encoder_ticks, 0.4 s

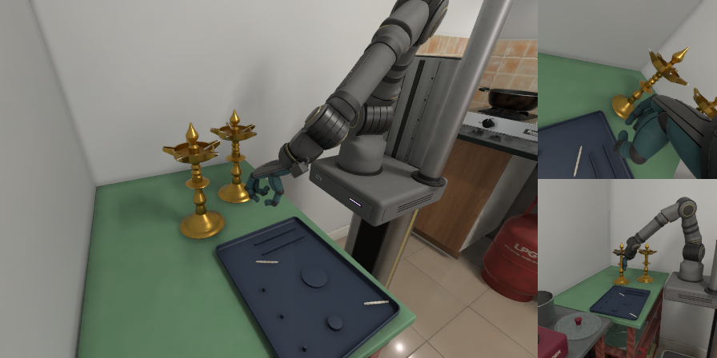R joints -72 22 -49 120 -32 39 112, 453 87 159, 11 7 -99, 52 -86 0, 5, tips 15 26 90, 15 53 91, 6 36 62. Torso joints 576. Base. Camera 664 483 467, -44 -76 -48, -88 48 4
1230,2300,1490,3414,1681,2494,3325,5,15,26,90,15,53,91,6,36,62,576,0,0,2048

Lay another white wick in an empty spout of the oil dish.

1288,2458,1565,3279,1865,2648,3422,6,15,26,90,15,53,91,6,36,62,576,0,0,2048
